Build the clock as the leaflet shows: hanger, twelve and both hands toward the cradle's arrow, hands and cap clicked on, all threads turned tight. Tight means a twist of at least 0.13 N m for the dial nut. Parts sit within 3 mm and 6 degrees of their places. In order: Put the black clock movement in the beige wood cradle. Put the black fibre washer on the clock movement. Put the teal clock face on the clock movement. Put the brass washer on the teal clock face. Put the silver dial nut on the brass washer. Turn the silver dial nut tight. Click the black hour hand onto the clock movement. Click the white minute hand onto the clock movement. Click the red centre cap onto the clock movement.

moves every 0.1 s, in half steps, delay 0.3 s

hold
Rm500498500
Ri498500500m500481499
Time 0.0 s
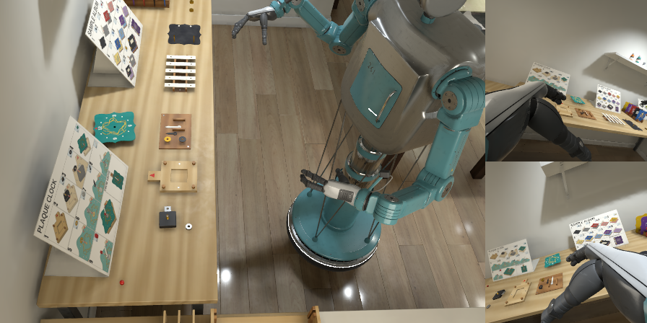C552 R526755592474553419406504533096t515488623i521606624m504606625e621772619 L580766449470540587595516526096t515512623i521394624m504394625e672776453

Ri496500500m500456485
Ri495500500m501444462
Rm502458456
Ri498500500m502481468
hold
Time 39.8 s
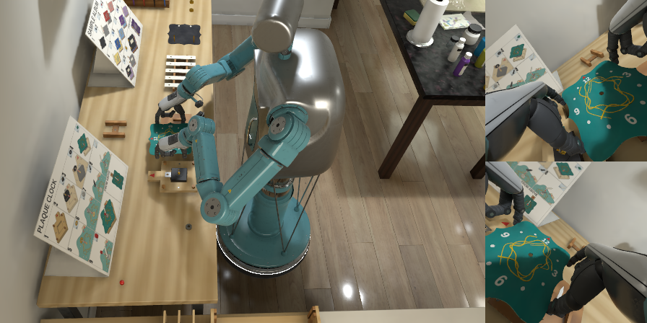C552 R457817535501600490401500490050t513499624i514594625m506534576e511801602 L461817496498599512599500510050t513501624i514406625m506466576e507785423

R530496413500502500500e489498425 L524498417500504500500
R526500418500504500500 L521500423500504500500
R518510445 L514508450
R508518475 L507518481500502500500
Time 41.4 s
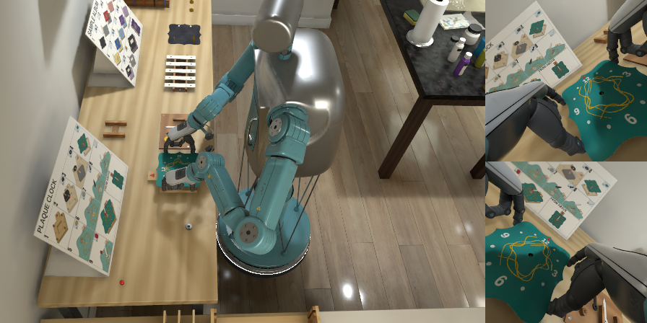C552 R467821506501599490400500495050t513499624i514594625m506534576e510804576 L470821466499599512600500506050t513501624i514406625m506466576e529770397

hold
hold
hold
R500502498500498502500
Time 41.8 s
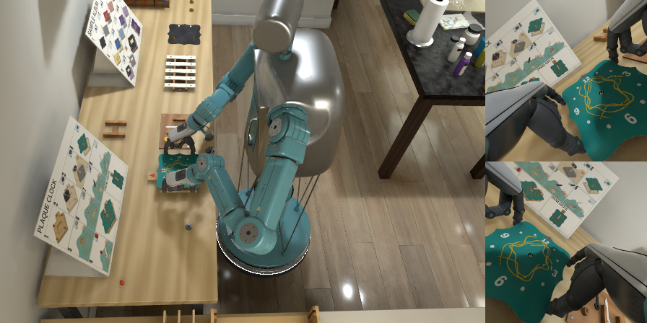C552 R467822506501599490400500495050t513499624i514594625m506534576e511804576 L470823466499599512600500506050t513501624i514406625m506466576e530771397

L499500504500500500500
R500504498 L499502504
R500504498498500500500 L499502504
R500504498 L499504504
R500504498
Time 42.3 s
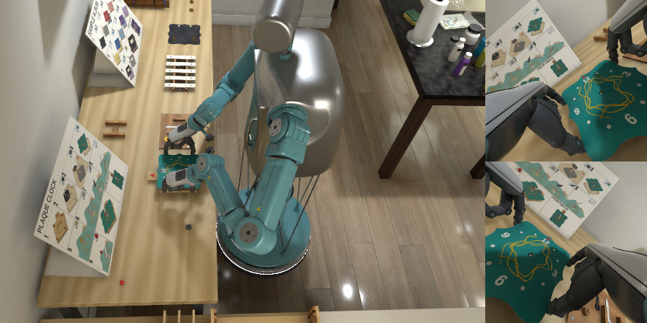C552 R467823506500599490400500494050t513500624i514594625m506534576e511804577 L470823466499599511600500506050t513501624i514406625m506466576e530771397

L501504502
R501504496
L500502502
hold
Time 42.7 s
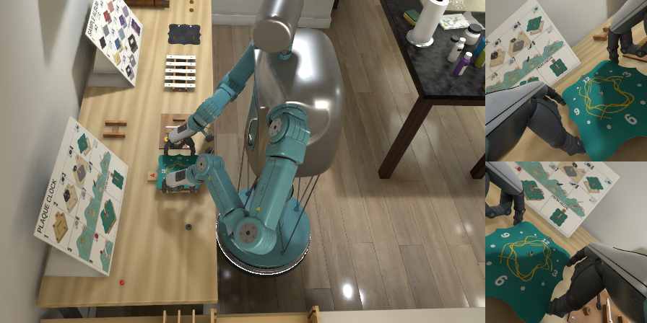C552 R467824506500599489400500494050t513500624i514594625m506534576e511804577 L469824466499599512600500506050t513501624i514406625m506466576e530772397

hold
hold
R499502498 L501502504
R499504498 L501506504
R500508498 L501508504
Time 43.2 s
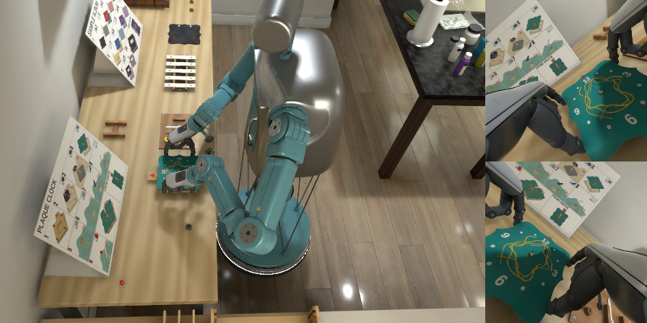C552 R467824506500599489400500494050t513500624i514594625m506534576e512805577 L469824466499599511600500506050t513501624i514406625m506466576e530772397

R500508498 L501508502
R500506500 L500506500
R501502504 L501502496
R501500513 L501500488
